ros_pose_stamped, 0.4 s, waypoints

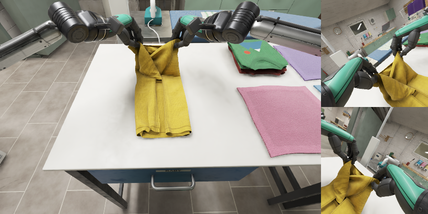R 637 -54 1016, 30 35 -89, 84 34 42, 0, tips 16 49 120, 21 61 126, 4 60 126, -12 53 121, -28 55 109. L 635 77 1020, 31 -35 -88, -84 33 -43, 0, tips 15 -49 121, 21 -61 126, 4 -59 126, -13 -54 122, -27 -56 109. Base. Head 0 42. Camera 150 0 1280, 64 0 -77, 0 -100 0
right_pose: {position: {x: 0.6372, y: -0.0544, z: 1.0161}, orientation: {x: 0.521, y: 0.819, z: 0.236, w: 0.034}}
right_gripper: {position: 0.0000}
right_thumb: {thumb_x: 0.0163, thumb_y: 0.0491, thumb_z: 0.1198}
right_index: {index_x: 0.0208, index_y: 0.0609, index_z: 0.1264}
right_middle: {middle_x: 0.0039, middle_y: 0.0597, middle_z: 0.1258}
right_ring: {ring_x: -0.0120, ring_y: 0.0535, ring_z: 0.1213}
right_little: {little_x: -0.0279, little_y: 0.0553, little_z: 0.1091}
left_pose: {position: {x: 0.6354, y: 0.0774, z: 1.0199}, orientation: {x: -0.526, y: 0.815, z: -0.238, w: 0.039}}
left_gripper: {position: 0.0000}
left_thumb: {thumb_x: 0.0153, thumb_y: -0.0486, thumb_z: 0.1208}
left_index: {index_x: 0.0212, index_y: -0.0606, index_z: 0.1259}
left_middle: {middle_x: 0.0042, middle_y: -0.0592, middle_z: 0.1255}
left_ring: {ring_x: -0.0126, ring_y: -0.0540, ring_z: 0.1217}
left_little: {little_x: -0.0272, little_y: -0.0561, little_z: 0.1092}
base: {forward: 0.0000, left: 0.0000, turn_left: 0.000}
head: {pan: -0.002, tilt: 0.735}

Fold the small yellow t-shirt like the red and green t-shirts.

right_pose: {position: {x: 0.6297, y: -0.0555, z: 1.0219}, orientation: {x: 0.520, y: 0.819, z: 0.239, w: 0.038}}
right_thumb: {thumb_x: 0.0168, thumb_y: 0.0547, thumb_z: 0.1174}
right_index: {index_x: 0.0199, index_y: 0.0481, index_z: 0.1221}
right_middle: {middle_x: 0.0044, middle_y: 0.0543, middle_z: 0.1233}
right_ring: {ring_x: -0.0121, ring_y: 0.0534, ring_z: 0.1213}
right_little: {little_x: -0.0279, little_y: 0.0552, little_z: 0.1091}
left_pose: {position: {x: 0.6277, y: 0.0774, z: 1.0256}, orientation: {x: -0.525, y: 0.815, z: -0.240, w: 0.043}}
left_thumb: {thumb_x: 0.0167, thumb_y: -0.0556, thumb_z: 0.1178}
left_index: {index_x: 0.0202, index_y: -0.0494, index_z: 0.1218}
left_middle: {middle_x: 0.0046, middle_y: -0.0542, middle_z: 0.1233}
left_ring: {ring_x: -0.0126, ring_y: -0.0548, ring_z: 0.1217}
left_little: {little_x: -0.0271, little_y: -0.0560, little_z: 0.1092}
base: {forward: -0.0947, left: -0.0073, turn_left: 0.002}
head: {pan: -0.003, tilt: 0.734}
